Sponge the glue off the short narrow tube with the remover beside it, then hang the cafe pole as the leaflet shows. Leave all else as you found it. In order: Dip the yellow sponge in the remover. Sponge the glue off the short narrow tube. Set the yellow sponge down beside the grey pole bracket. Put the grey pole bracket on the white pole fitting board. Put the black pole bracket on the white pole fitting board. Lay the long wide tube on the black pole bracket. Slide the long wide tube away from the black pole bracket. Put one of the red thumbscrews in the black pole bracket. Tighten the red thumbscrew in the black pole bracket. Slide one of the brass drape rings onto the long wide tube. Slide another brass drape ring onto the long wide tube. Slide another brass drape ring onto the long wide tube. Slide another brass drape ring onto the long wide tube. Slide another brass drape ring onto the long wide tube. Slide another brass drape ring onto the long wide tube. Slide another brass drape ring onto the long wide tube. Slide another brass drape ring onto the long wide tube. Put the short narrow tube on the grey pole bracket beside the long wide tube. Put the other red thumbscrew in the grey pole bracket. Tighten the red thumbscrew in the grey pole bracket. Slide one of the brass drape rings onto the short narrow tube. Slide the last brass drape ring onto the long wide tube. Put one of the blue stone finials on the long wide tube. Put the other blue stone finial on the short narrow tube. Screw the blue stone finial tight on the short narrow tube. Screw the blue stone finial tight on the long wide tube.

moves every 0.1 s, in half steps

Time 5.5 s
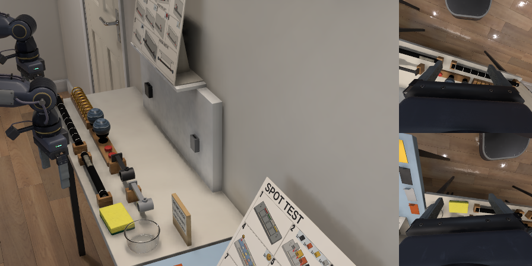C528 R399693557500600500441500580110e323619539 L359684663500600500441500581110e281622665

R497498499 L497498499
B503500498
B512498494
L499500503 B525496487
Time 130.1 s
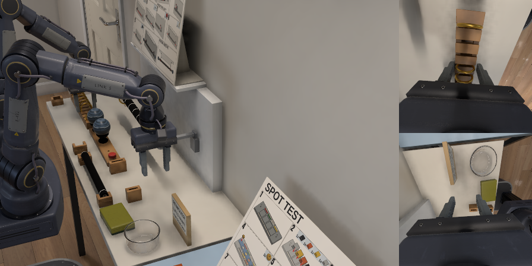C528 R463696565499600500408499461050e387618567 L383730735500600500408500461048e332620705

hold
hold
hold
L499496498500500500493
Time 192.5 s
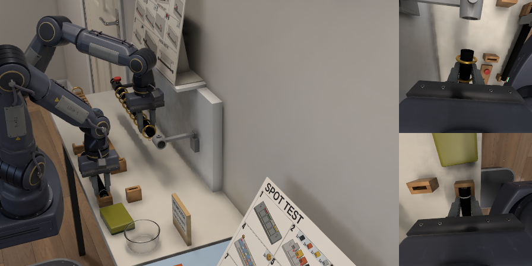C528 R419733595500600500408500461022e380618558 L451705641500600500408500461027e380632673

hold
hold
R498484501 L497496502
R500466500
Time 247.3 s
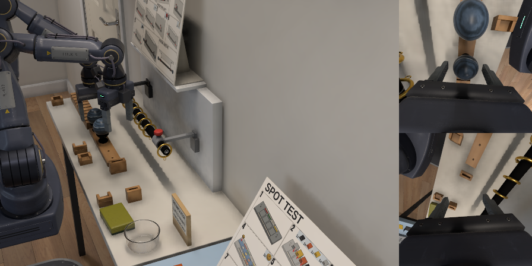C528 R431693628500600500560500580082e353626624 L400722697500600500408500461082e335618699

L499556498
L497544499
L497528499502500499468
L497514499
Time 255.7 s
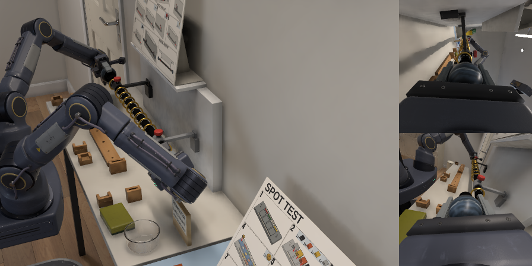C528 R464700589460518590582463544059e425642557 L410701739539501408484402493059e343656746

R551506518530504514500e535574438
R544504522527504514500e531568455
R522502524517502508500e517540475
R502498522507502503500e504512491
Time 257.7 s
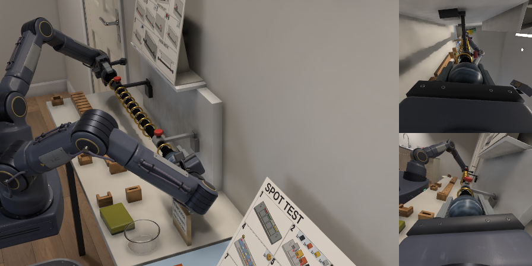C528 R470701597461500592586463536059e429655545 L411701737539500408484402493059e344655745

R498498504495500510500e496504490 L500498496504498488500
R496498505492500521500 L502498496510500475500
R496498505489500528500 L502498496522500444500
R498498504487498532500 L502498496534500415500
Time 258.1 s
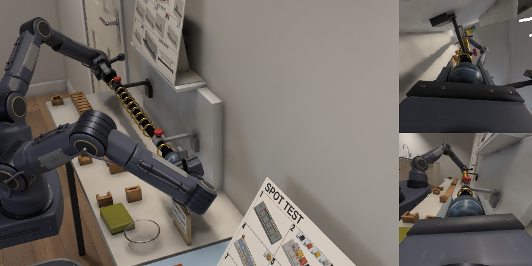C528 R470701597462500592590479537059e429655544 L411701737539500408456412481059e343655746

R498498504485498533500 L502498496540502402500
R496498505486500535500e502502499 L502498496543502398500
R496498505486500535500e499504491 L501498494543500398500
R498498504486498535500 L502498496541502399500
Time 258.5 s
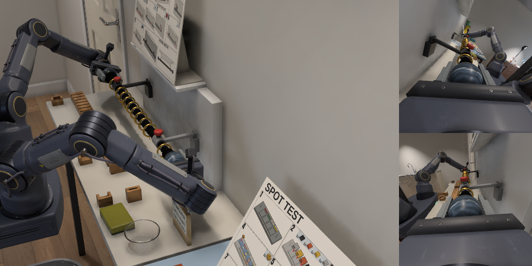C528 R470701597462500592592506538059e429655543 L411701737539501408411473462059e339657748

R498498504486498535500 L502498496541502396500
R496498505485498533500 L502498496541502399500
R496498505486500535500 L502498496541502396500e478524514
R496498505486500535500 L502498496543502398500
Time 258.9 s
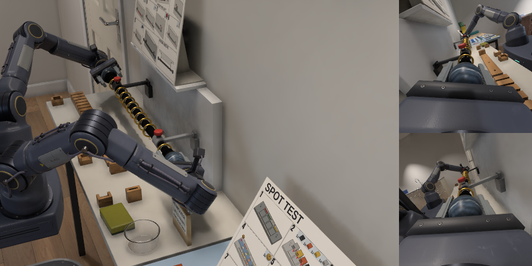C528 R470701597462500592587532536059e429654544 L411701737539500408420550466059e334661750

R496498505486498535500e501504497 L502498496541502396500
R496498505486498535500 L502498496543502395500
R496498505486498535500e501504497 L502498496543500398500
R496498505486498535500 L502498496543500398500
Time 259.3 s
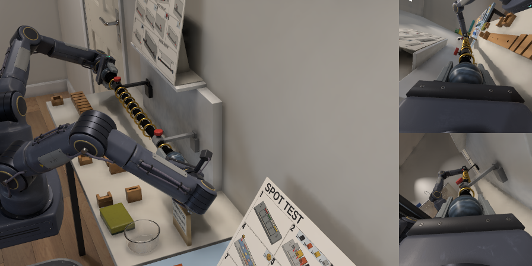C528 R470701597462500592576557531059e429655544 L411701737539500408479597491059e330666752

R496498505486498535500 L502498496542500401500
R498498504486498535500 L502498496541500399500
R498498504486498535500e502502499 L502498496543500398500
R496498505486498535500 L502498496541500396500
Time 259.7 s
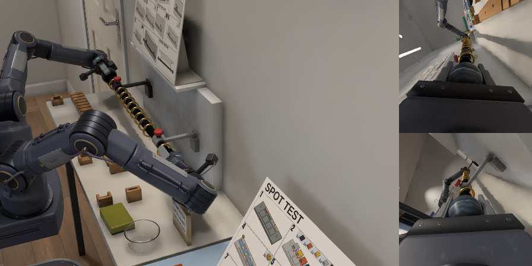C528 R470701597462500592559577524059e429655544 L411701737539501408549584521059e325671754

R496498505486498535500e501502497 L502498496541502396500e480546513
R496498505486498535500 L502498496541502399500
R496498505486498535500 L502498496541502399500
R496498505486498535500 L502498496541502396500
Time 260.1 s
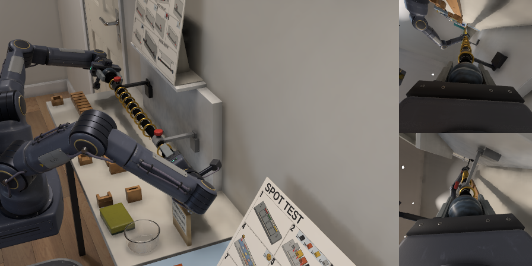C528 R470701597462500592537591515059e429654544 L411701737539501408590519538059e321680756

R496498505487498532500 L502498496541502399500
R496498505488498533500e500502500 L501498494541502399500
R496498505486498535500e497506492 L501498494541502399500
R496498505487498532500 L501498494538502406500
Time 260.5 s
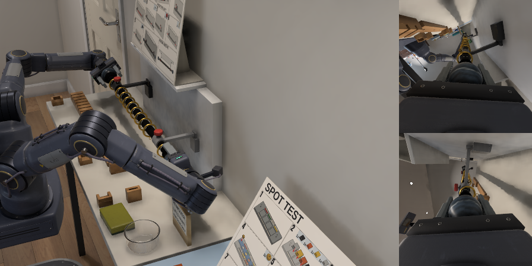C528 R470701597462500592514599506059e429655544 L411701737539500408577445533059e318690758

R498498504492500521500 L501498497526502439500
hold
hold
hold
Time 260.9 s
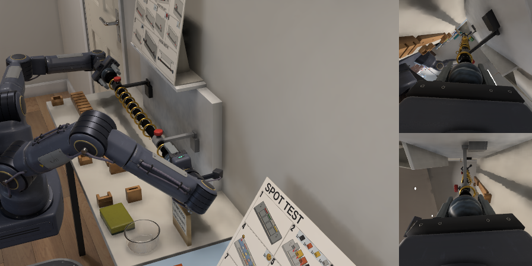C528 R470701597462500592508600503059e429655544 L411701737539500408565429528059e317695758

R498498501 L500498500
R501498497 L498498501
R501498494 L498498504
hold
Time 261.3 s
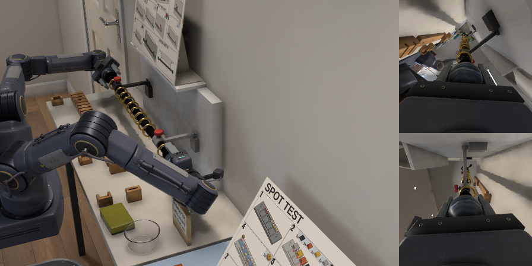C528 R470701597461500592508600503059e429655544 L411701737539500408565429527059e317695758

R499498494500500500500 L498498504
hold
hold
R496498498499500503515 L498498501501500497514
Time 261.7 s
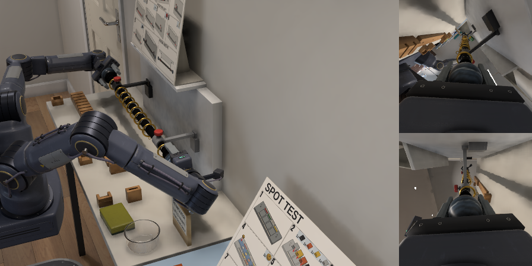C528 R470701597461500592508600503059e429655544 L411701737539500408565429527059e317695758

R496500500499500503511 L499498498502500496511
R496500500 L501498497
R496500500503500493500 L501498497498500504500
R497500499516500462500 L501498497484500538500
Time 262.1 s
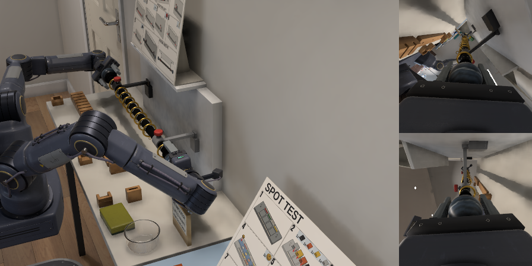C528 R469701597461500592508600504070e429655544 L411701737539500408565429528059e317695758

R499498498531500424500 L501498497471500575500
R499498498540500405500 L501498497463500592500
R499500498540500402500 L499498498460500595500
R499500498541500404500 L497500499460500595500
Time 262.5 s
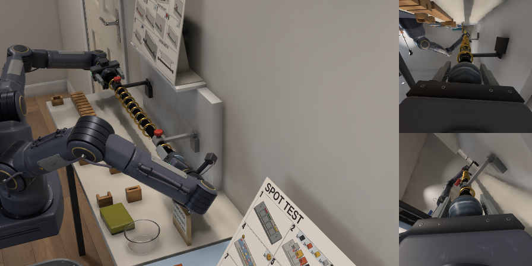C528 R470701597461500592570565530070e428656540 L411701737539500408592497539070e319685757

R499498498541500404500 L499500498460502595500
R499498498540500402500 L499500498460502595500
R497500499540500402481e491516475 L498498501462500594500
R497498499542500401500 L497498499460500595500
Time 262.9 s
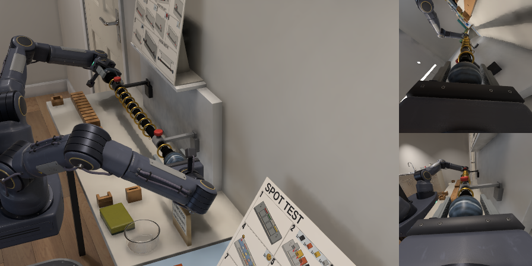C528 R470701597461500592592501539070e426659536 L411701737539500408574560531070e323676756

R499498498535500417500 L499498498462500594500
R499498498507500484500 L499500498462500594500
R497500499477500557500 L499498498462500594500
R497500499461500593500 L497498499461500593500
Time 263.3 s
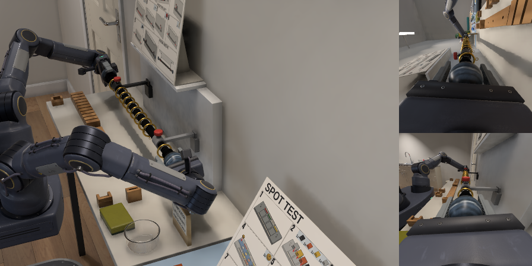C528 R470701597461500592592496539059e426660535 L411701737539500408507600503070e327669753

R497498499458500599500 L497498499461500593500e517482494
R497498499457500602500 L497498499460500595500
R497498499457500602500 L499500498460500595500
R497498499456500600500 L499498498460500595500
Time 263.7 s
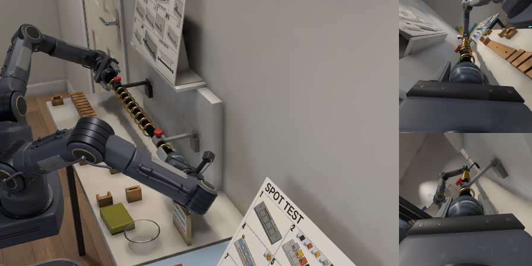C528 R470701597461500592566570528059e428657540 L411701737539500408441577475070e331664752

R497498499458500599514 L497498499462500594500
R497500499460500598511 L497498499461500593500
R497498499463500584500 L499498498461500593481
R497498499490500518500 L499498498460500595500
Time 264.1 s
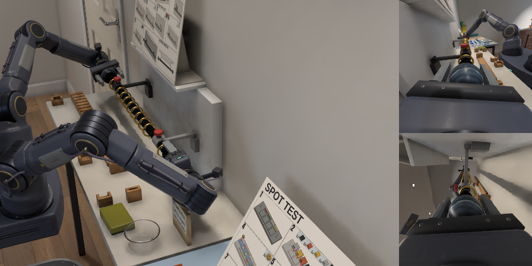C528 R470701597461500592511599505070e429655544 L411701737539500408408512462070e336660749

R499498498523500443500e494508483 L499500498466500582500
R499500498539500407500 L499500498494500513500
R499500498544502400500 L499498498524500440500
R497498499542500401500 L500498500540500402500e477520512
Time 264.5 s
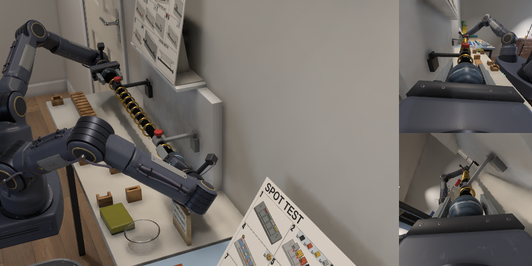C528 R469701597461499592568567529070e428656540 L411701737538500408409517462059e337659749

R499500498541500399500 L500498500545500394500
R500498500543500398500 L500498500544500393500
R499498498542500401481 L500498500544500393500
R497498499542500401500 L500498500544500390500
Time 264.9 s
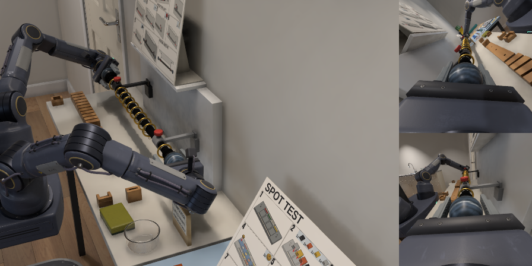C528 R470701597461500592592503539070e426659536 L411701737539500408443579477059e332663751

R497500499536500414500 L500498500544500393500
R499500498508500483500 L502498499542500394500e476534515
R500498500477500554500 L502498499544500393500
R497500499459500594500 L500498500544500390500
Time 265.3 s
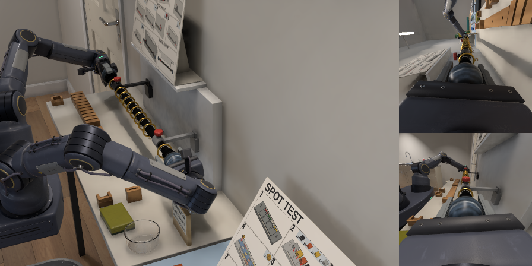C528 R470701597461500592592496539059e426659535 L411701737539500408525596511059e327669754

R497500499457500602500e503490517 L500498500544500393500
R497500499457500602500 L500496500544500393500
R497500499457500602500 L500498500544502393500
R497500499457500602500 L500498500544502390500
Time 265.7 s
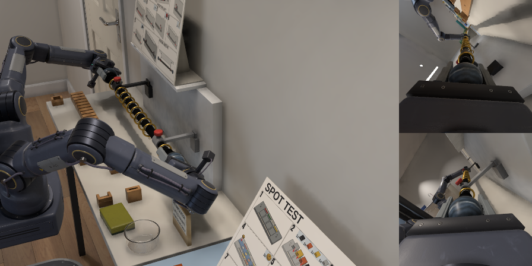C528 R470701597461500592567569529059e428657539 L411701737539501408582545535059e322676756

R496500498457502602514 L500498500543502391500
R496500498456502603511 L500496500543502391500
R496498498461500588500 L499496498544502393515
R496498498490500518500 L499498498545502394511e494564509
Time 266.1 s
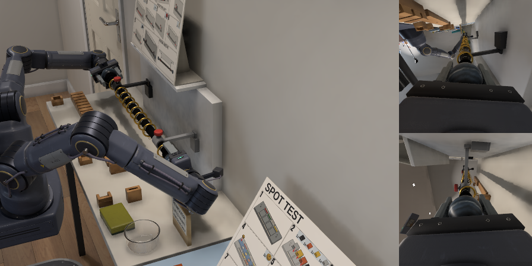C528 R470701597461500592511599505070e429655544 L411701737540501408585463537059e318686757

R496498498523502443500 L499498498537502408500
R499500498539502407500 L499498498508502479500
R499502498542502401500 L499498498477502557500
R499500498541500399500e492514476 L499496498461502597500
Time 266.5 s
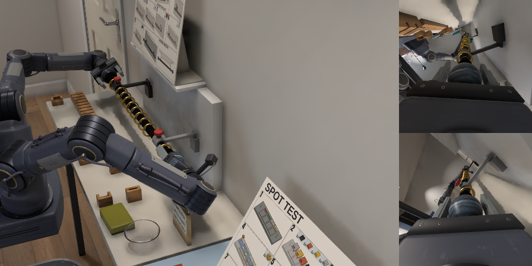C528 R469701597461499592569567529070e428656541 L411701737539500408587466536070e318690758

R499498498541500399500 L497498499457500605500
R499498498542500401500 L497498499457500602500
R497498499542500401481 L499498498457500602500
R500498500542500401500 L500498500457500602500
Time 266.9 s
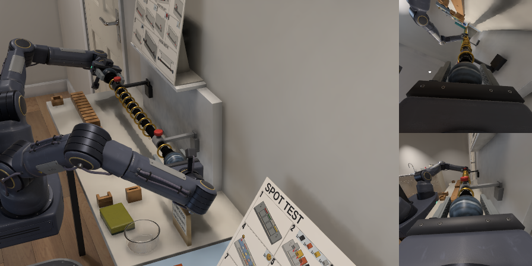C528 R469701597461500592592493539069e426659536 L411701737539500408582546534070e321679756

R499498498536500414500 L499500498459500604500
R499500498507500481500 L497500499457500605500
R497500499477500557500 L497498499457500605500
R497498499461500593500 L499498498456500603500
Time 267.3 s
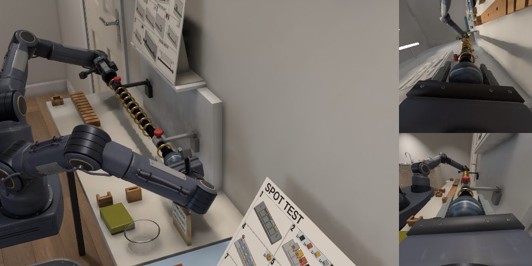C528 R470701597461500592592497539059e426659535 L411701737539500408523597510070e326670754

R497498499458500599500 L499498498457500605500
R497498499458500599500 L499498498459500604500
R497500499457500602500e505492516 L497498499459500604500
R496500498456500600500 L497500499456500603500
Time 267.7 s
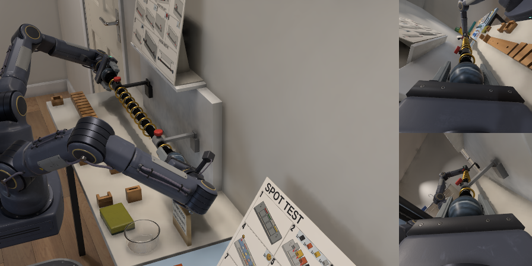C528 R470701597461499592566569528059e428657540 L411701737539501408450584479070e331664751

R496498498458500599515 L499498498456500603500
R496498498458500599511 L499498498457500605500
R496498498462500587500 L499498498457500605481e518488491
R496498498492500517500 L496498498457500602500
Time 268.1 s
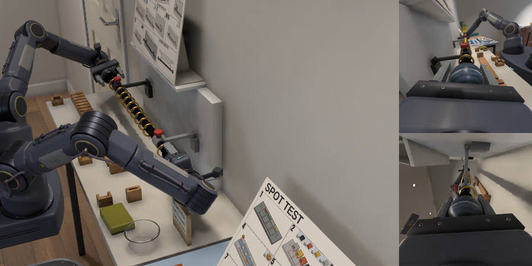C528 R469701597461499592510599505066e429655544 L411701737539500408409515462070e336660749

R496498498523502443500 L497498499463500589500
R499500498538502406500 L499498498492500517500
R500500500541500399500 L499500498524500440500
R500500500543500398500 L500500500540500402500
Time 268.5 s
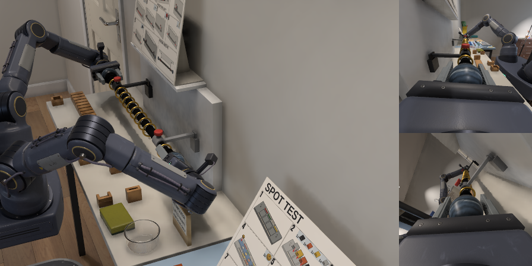C528 R469701597461500592569567529070e428656541 L411700737539500408409518462059e337659749

R500500500542500401500 L500500500545500394500
R499500498540500402500 L500500500543500395500
R499498498543500398481e493516474 L502500499544500393500
R499498498542500401500 L503500501543500395500e476530515
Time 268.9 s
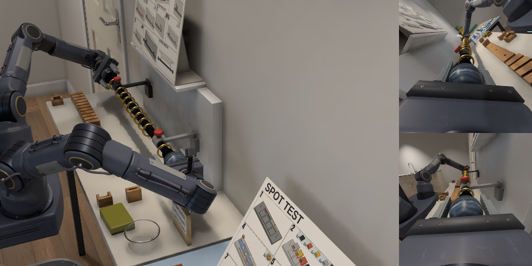C528 R469701597461500592592503539070e426659536 L411701736539500408444579476059e332663751

R499498498537500416500 L503500501544500393490
R498500501508500483500 L503500501546500392500
R498500501475500558500 L503498501544500393500
R497500499457500597500 L503498501544500393500
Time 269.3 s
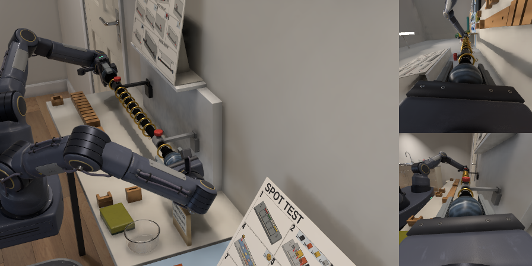C528 R470701597461500592592496539059e426660535 L411701736539500408525596511059e327669753

R497500499456500607511 L503498501544502393514
R497500499456500607500 L503498501542502394511
R497500499457500602500 L503496501541500399500
R497500499472500565500 L503496501527500434500
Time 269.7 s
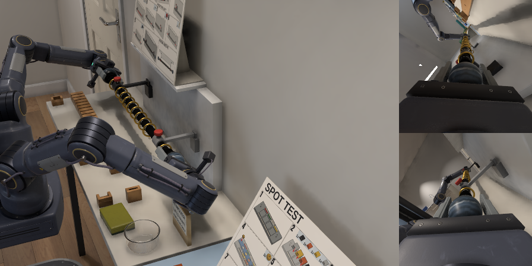C528 R470701597461499592567568529070e428657540 L411701737539501408580549534073e323676755

R497498499489502524500
L496498498501502494500
R497498499500500500500
hold
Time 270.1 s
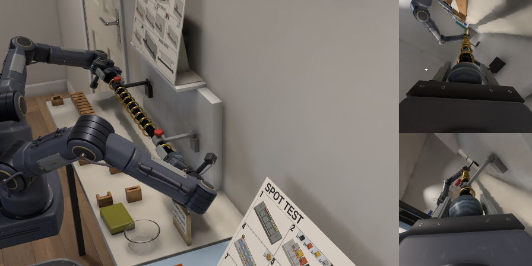C528 R469701597461500592564572527070e428656541 L411701737538500408583545535070e323677756

hold
hold
hold
hold
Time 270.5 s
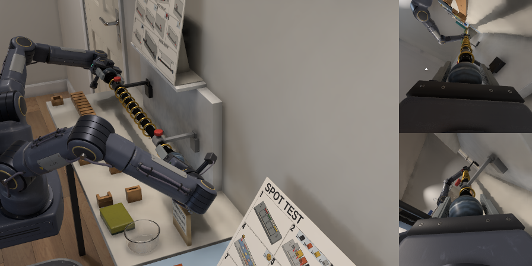C528 R469701597461500592564572527070e428656541 L411701737538500408583545535070e323677756

L497498499
hold
hold
hold
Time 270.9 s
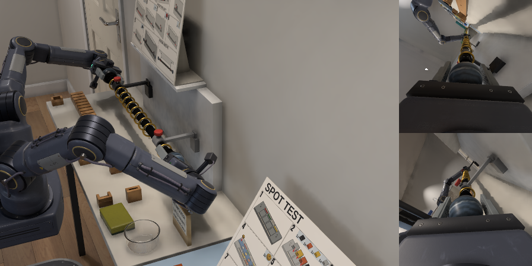C528 R469701597461500592564572527070e428656541 L411701737538500408583545535070e322677756

R499500498499500503500 L497500499501500497481
R501500497501500497500 L497500499505500490500
R499498498513500468500 L497500499519500455500e490528506
R499498498526500439500 L499500498532500419500
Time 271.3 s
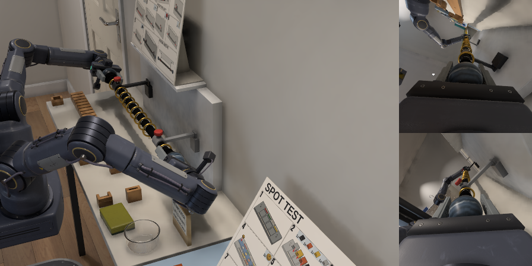C528 R470701597461500592570565530070e428656540 L411701736538501408588530537060e321679756

R497500499532500426500 L498500501540500402500
R499500498532500423500 L498500501541500399510
R499498498533500421500e493514478 L498500501541500396500
R497498499535500419481 L498500501536500410500
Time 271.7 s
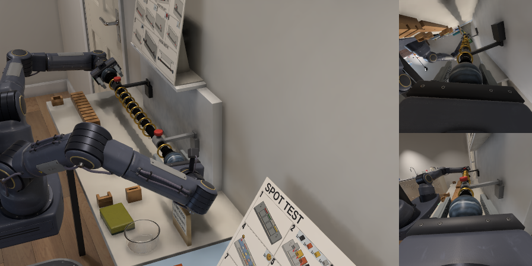C528 R470701597461500592592501539070e427659537 L411701737539500408577445532069e318690758

R497498499533500421500 L497498499507500481500
R497498499529500433500 L499498498477500557500
R499498498503500493500 L499498498460500598500
R499500498474500561500 L499498498457500605500
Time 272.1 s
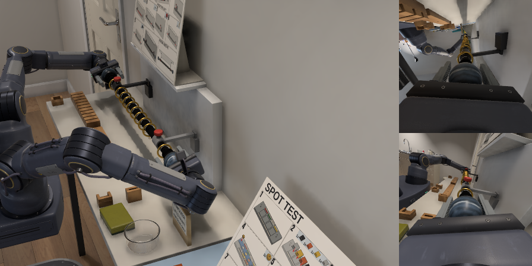C528 R470701597461500592589476538059e426660534 L411701737539500408591485538069e319687757

R499500498460500595500 L499498498457500605500
R499500498457500602500 L499498498457500605500
R499500498456500600500 L497498499457500605500
R499500498458502599490 L499498498459500604500
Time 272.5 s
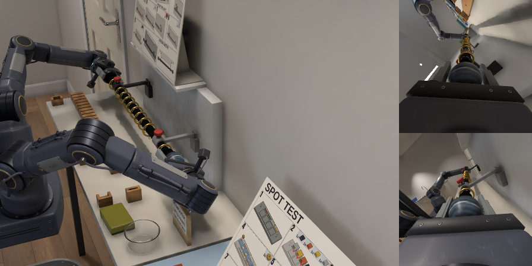C528 R470701597461500592577554533059e428657539 L411701737539500408571564530069e323676756

R499500498458502599500 L499498498459502604500
R499500498457502597514 L499498498457500602500
R499500498456500600511 L499498498457500605500
R498500497462500587500e502494511 L496498498457500605500
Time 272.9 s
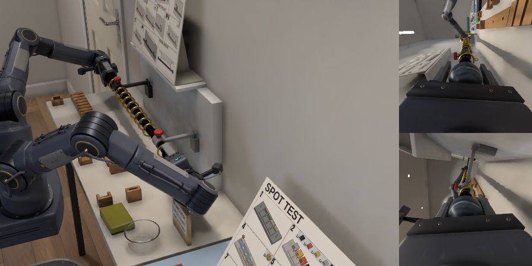C528 R470701597461499592519598510059e429655544 L411701737539500408504600502069e328668753

R498500497490502518500 L499498498456500603500
R496500498521502442500 L499498498456500603500e521482492
R498498501538502406500 L499500498457500602500
R500498500543500398500 L497500499457500605500
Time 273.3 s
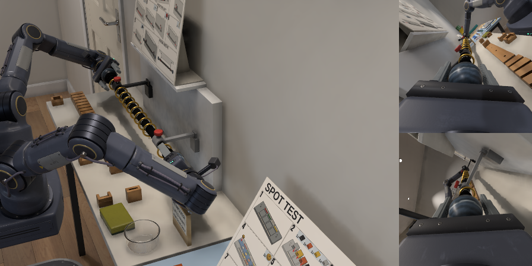C528 R469701597462500592555581523070e428656542 L411701737539500408435571472069e332663751

R499498498542500401500 L499498498459500604500
R499498498543500398500 L499498498459500604482
R497498499542500401500 L497498499457500602500
R497500499540500402481 L498500501463500589500
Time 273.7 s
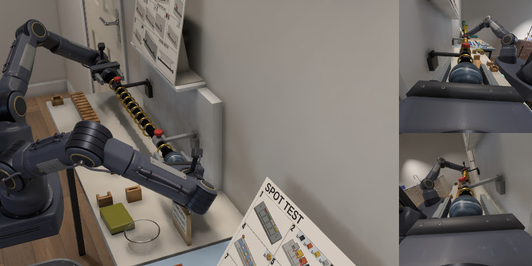C528 R470701597461500592590522538070e427658537 L411701737539500408408505461069e337659748

R498500501540500402500 L499498498492500517500
R499500498538500413500 L499498498524500440500e485514510
R499498498508500483500 L497500499541500404500
R499498498477500557500 L500500500543500398500
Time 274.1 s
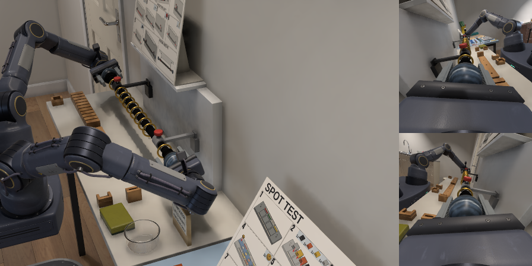C528 R470701597461500592588470537059e426660535 L411701737539500408412530463059e335660749

R497498499461500593500e505490516 L498500501541500396500
R497498499457500602500 L500500500544500393490
R497498499457500602500 L500500500544500393500
R497498499458500599490 L500500500541500396500
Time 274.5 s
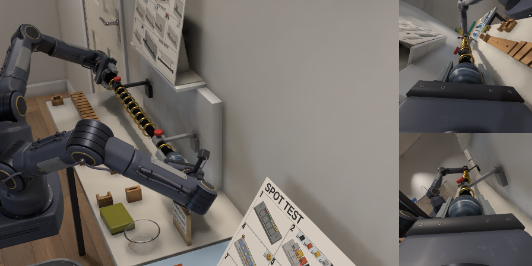C528 R470701597461499592577554533059e427658539 L411701736539500408470595488059e331664751

R497498499456500600500 L500498500543500395500
R498500501457500597514 L500498500541500396500e478536514
R497500499458500599511 L500498500541502396500
R497500499462500587500 L500498500543502395500
